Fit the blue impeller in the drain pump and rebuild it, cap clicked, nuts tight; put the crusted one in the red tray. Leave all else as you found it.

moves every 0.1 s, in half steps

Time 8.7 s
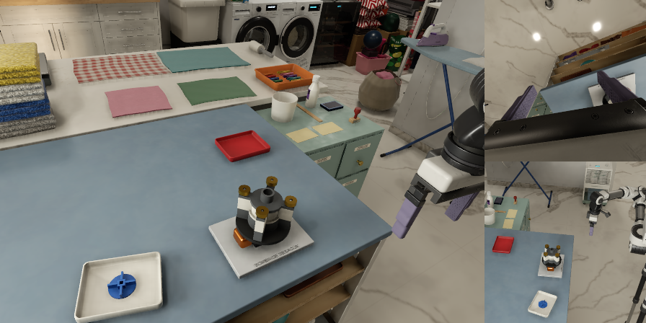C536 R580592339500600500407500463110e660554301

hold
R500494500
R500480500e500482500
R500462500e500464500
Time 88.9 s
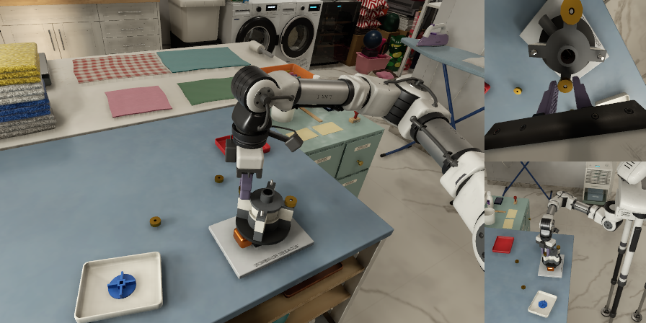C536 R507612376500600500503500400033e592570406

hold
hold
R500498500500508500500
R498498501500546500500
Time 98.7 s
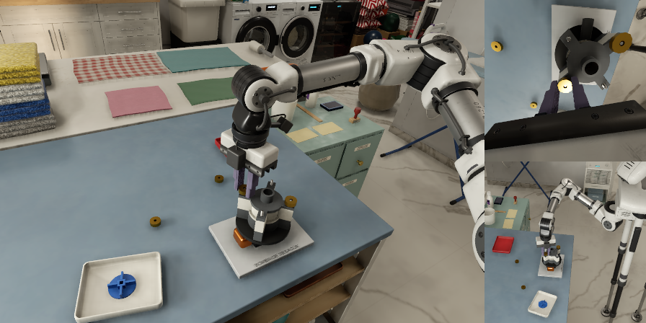C536 R507612376500600500573500431023e594546401

R500500500500404500500
R500500500500380500500e497542513
R500500500500380500500
R500500500500380500500
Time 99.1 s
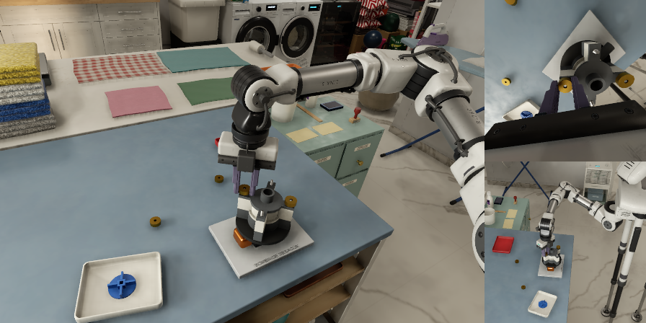C536 R507612376500600500599500488023e594553403

R500500500498380501500
R500500500498380501500
R500500500498380501500
R500500500500380500500
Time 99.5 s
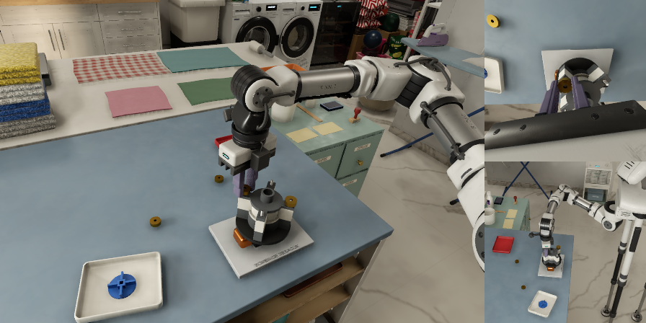C536 R507612376500600500568500573023e593558404

R500500500498380501500e500532506
R500500500498380501500
R500500500498380501500
R500500500498380501500
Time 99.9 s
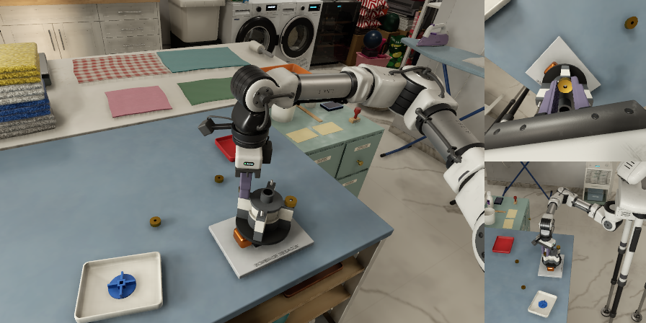C536 R507612376500600501490499600023e593563405

R500500500498380501500
R500500500498380501500e497528503
R500500500498380501500
R500500500498380501500e498510501
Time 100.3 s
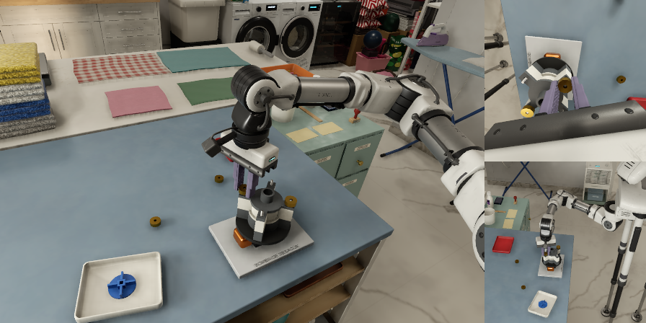C536 R507612376500600501419499559023e592568406

R500500500498380499500e504484499
R500500500498380499500
R500500500500380500500
R500500500500378500500
